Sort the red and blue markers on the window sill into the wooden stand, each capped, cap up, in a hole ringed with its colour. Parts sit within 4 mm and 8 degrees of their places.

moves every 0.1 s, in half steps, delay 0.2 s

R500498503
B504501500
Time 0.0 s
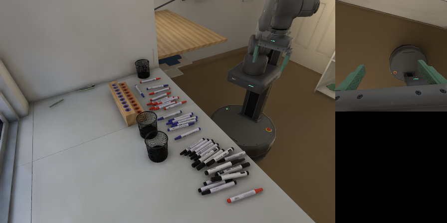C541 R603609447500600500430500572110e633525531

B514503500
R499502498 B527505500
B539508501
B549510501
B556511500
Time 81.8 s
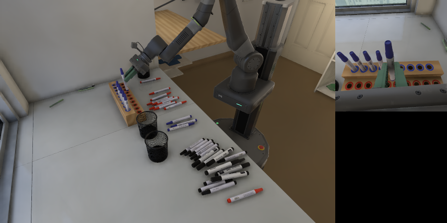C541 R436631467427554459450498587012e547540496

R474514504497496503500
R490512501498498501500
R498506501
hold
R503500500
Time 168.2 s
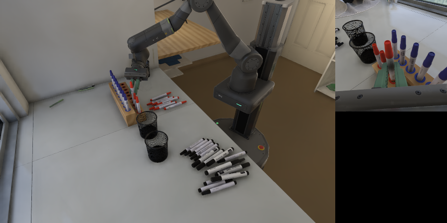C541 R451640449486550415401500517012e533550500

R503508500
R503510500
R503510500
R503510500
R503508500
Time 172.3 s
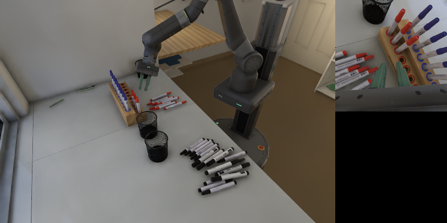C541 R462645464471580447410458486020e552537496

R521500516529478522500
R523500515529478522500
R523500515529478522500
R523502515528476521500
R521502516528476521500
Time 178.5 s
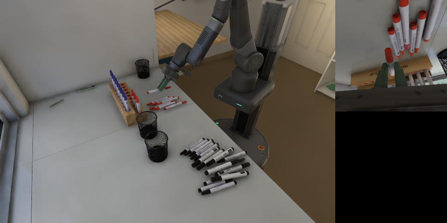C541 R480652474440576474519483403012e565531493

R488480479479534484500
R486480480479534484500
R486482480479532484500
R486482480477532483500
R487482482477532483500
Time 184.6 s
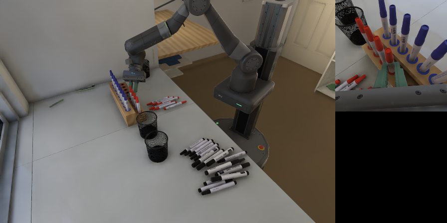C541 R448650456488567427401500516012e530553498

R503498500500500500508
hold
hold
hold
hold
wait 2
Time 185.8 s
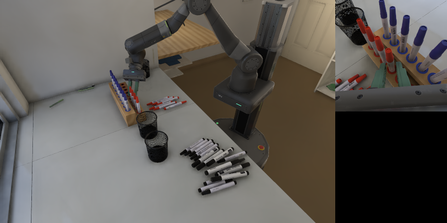C541 R448647459488567427401500517020e532551499

R531484515514508473500
R532492510517510470500
R534496506519510470500
R535498504519510470500
R532500504521512472500
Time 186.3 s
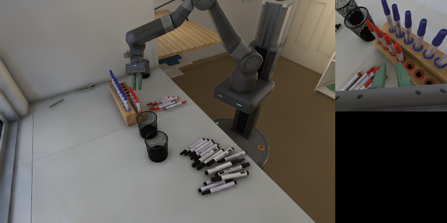C541 R457643463501579439407523528020e536548498

R532502504522512473500
R532502504523512475500
R533504501525512477500
R530504501525514477500
R530506501526514478500
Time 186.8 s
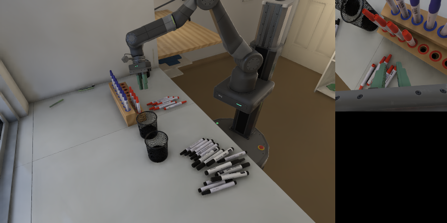C541 R465644463515588454418536544020e538547493

R531506503527514480500
R531506503529514481500
R530506501530514483500
R528508500530514485500
R530508501531514487500
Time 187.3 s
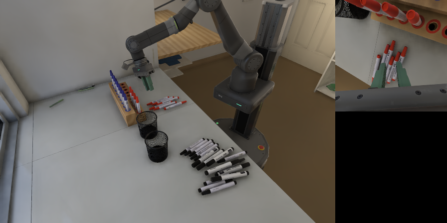C541 R472647464527593476433537564020e538548487

R530508501531514487500
R530510501531514487500
R528512502532512488500
R528514502533512490500
R527514501533512493500
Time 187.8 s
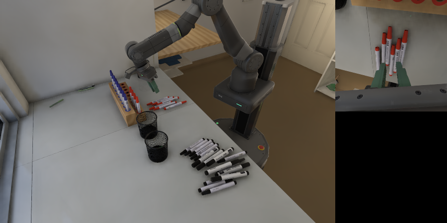C541 R480650464537593500446522581020e538550480

R524516501530510495500
R523516502525508495500
R518516503519504494500
R513514502512502495500
R508512501506502498500
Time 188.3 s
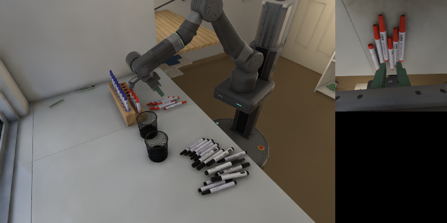C541 R486654465543588520454502589020e537554473

R504508502
hold
hold
R503498500
hold
R506498500
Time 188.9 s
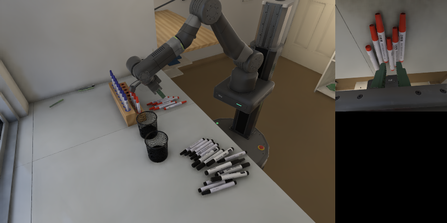C541 R486656465545587522455500589020e536555472

R523502509
R544506521
R563510531
R572518536
R570526533
R559532529
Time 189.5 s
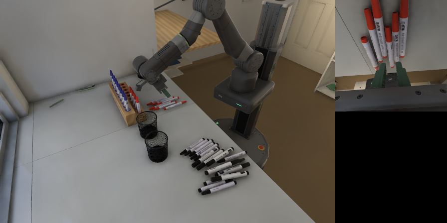C541 R497659470544587522455500589020e542549475

R540532519
R522528510
R510520505
R504510502
R503504500
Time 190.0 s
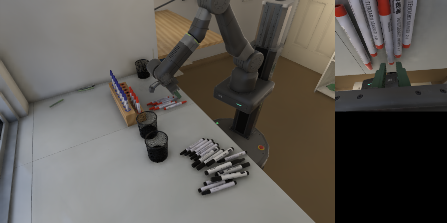C541 R508667476545587522455500589020e543548476

hold
hold
R500498500500500500490
hold
hold
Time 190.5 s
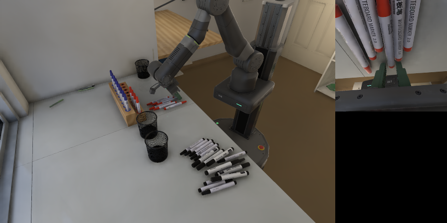C541 R508668476545587522455500589020e543548475

hold
hold
hold
R505498503
R519498510
R535498517
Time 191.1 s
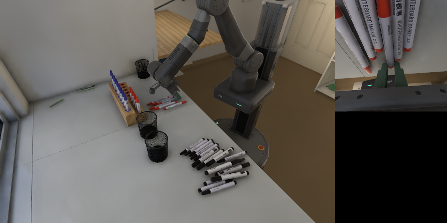C541 R508668476545587522455500589013e543548475

R552498524
R561500529
R555498527
R544498521
R527500514
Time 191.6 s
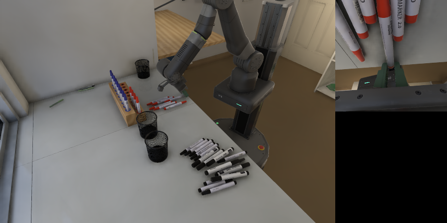C541 R522668483544587522455500589013e549542479

R514500507500500500507
R505498503
hold
hold
R499500498
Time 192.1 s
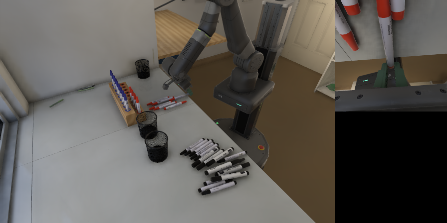C541 R525668484545587522455500589020e551541480

R481500490
R461498478
R443498470
R436500468
R454500476
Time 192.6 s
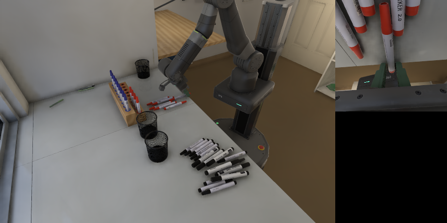C541 R517668480545587522455500589020e547544477

R477500488
R492498496
hold
hold
R503500500500500500480
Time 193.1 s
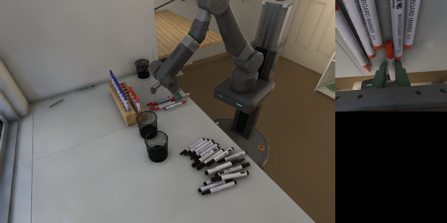C541 R509668476545587522455500589020e543548476

hold
R503498500
hold
hold
hold
hold
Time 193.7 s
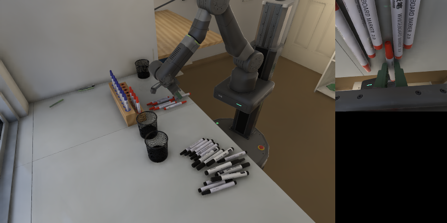C541 R510668476545587522455500589012e543548476

hold
R503482500
R500464500500500503500
R494454500498500513500
R487452498492498522500
R478454495490498529500
R472460495490500532500
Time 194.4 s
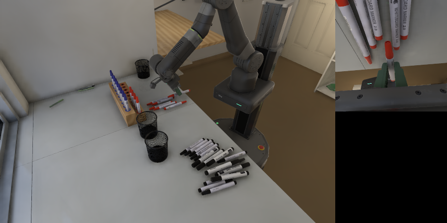C541 R508659476537591520455499589012e551541479

R468464493490500535500
R467466492489500536500
R465468493489500533500
R465472493489500533500
R461474491489498536500
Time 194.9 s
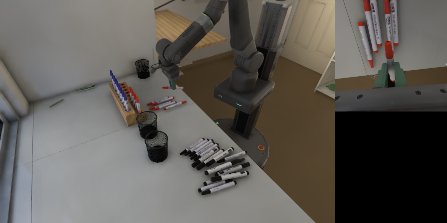C541 R497649474503600509456493590012e564533486

R461472491487498534500
R458474491489500533500
R457476492489500533500
R453478490486498533500
R453478490486498533500
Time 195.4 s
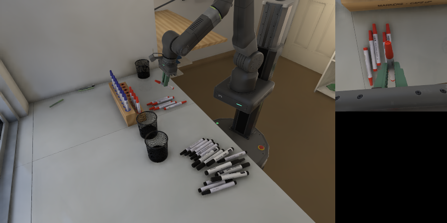C541 R487643471474597499458490590012e572529490

R450480490486500533500
R450480490483498533500
R446482488483498533500
R444484490482498531500
R441486489482496531500
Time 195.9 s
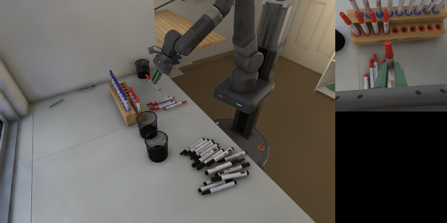C541 R472637468446583485460490591012e572529492

R438488489482496531500
R434492487481496530500
R434496487479494528500
R438500489481494524500
R447506490483494520500
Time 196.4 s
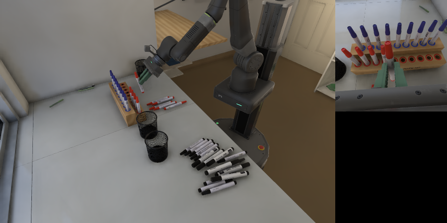C541 R454635465427561469458496591012e560533491

R461512491489496512500
R476516494495498507500
R490512498
R500508500
hold
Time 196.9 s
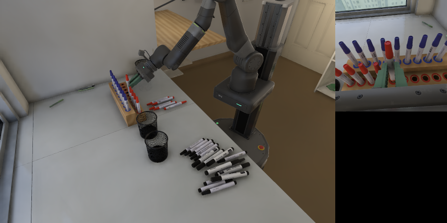C541 R444639463422550461455499589012e549540489

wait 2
R503500500
R504502502
R506504500
R503506500
R503508500
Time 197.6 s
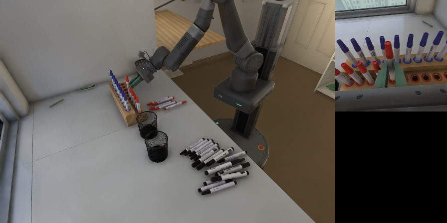C541 R444640463422550462455499589012e549540489

R503508500
R503510500
R503510500
R503510500
R503508500
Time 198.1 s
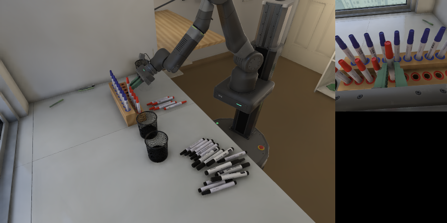C541 R444643463422550461455499589012e547541488

R503508500
R503508500
R503510500
R503510500
R503510500
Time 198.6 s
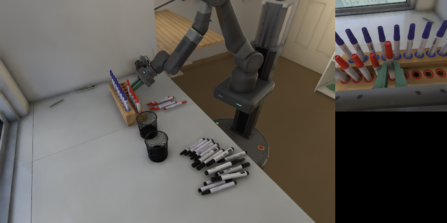C541 R444646463422550461455499589012e545543487

R503508500
R503508500
R503508500
R503510500
R503510500
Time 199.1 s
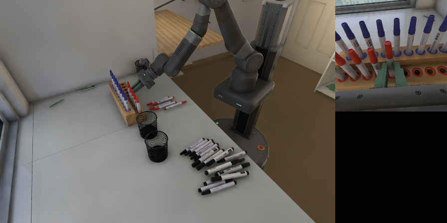C541 R444649463422550462455499589012e543545487

R503506500
hold
hold
R503498500500500500510
R503498500500500500508
hold
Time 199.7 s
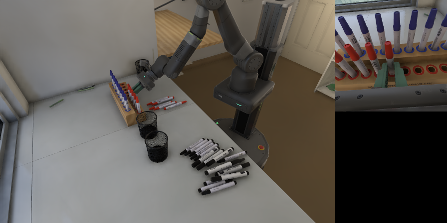C541 R444651463422550462455499589012e542545486

hold
hold
hold
hold
hold
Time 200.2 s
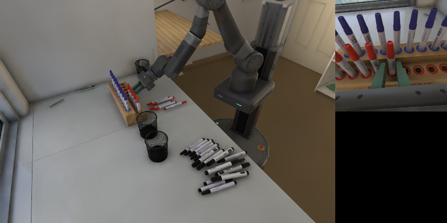C541 R444651463422550462455499589020e542545486

R504494502
R514484507
R525476511
R533476511505502493500
R536480509513504484500
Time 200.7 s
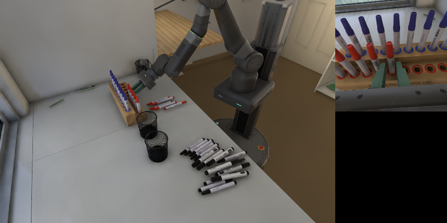C541 R447648464422550462455499589020e545543487

R534486506519504479500
R531494503519504476500
R530498501519504473500
R530500501519504473500
R528500500518504472500
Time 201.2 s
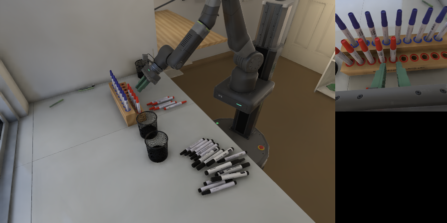C541 R456646466433570474458494591020e556536488

R528502500517504470500
R528504500517502470500
R527504501518502469500
R527504501517502467500
R526504499515502469500
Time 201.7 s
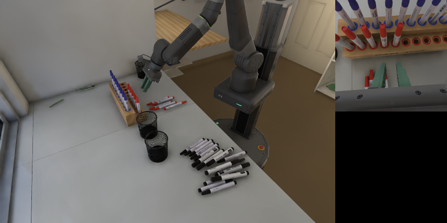C541 R463647466455589489458490590020e558535486

R524506501515502469500
R524506501514502467500
R524506501514502467500
R524506501513502466500
R526506499513502466500
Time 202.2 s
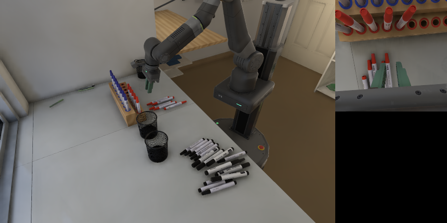C541 R469648465485599503457490590020e553539482

R524506501511502467500
R524508501511500467500
R521510500511500467500
R521512500510500465500
R521512500510500465500
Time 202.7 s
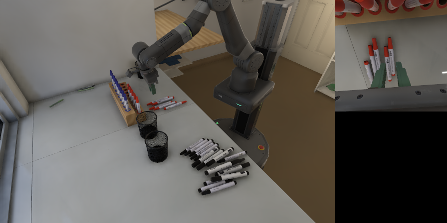C541 R476651465520597515455495589020e543547477

R520512502508500469500
R517512501508500475500
R513510502506500482500
R508510501504500489500
R507508502502500493500
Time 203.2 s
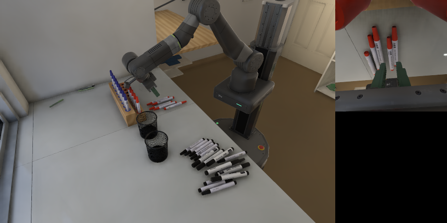C541 R479655465542588521455500589020e533557473

R506506500
R503504500
hold
hold
hold
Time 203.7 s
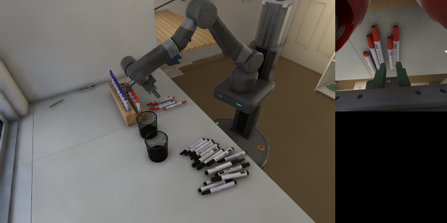C541 R480656466545587522455500589020e532559472

R523502512
R545506522
R563510531500502500500
R572516536
R568526534
R559532529
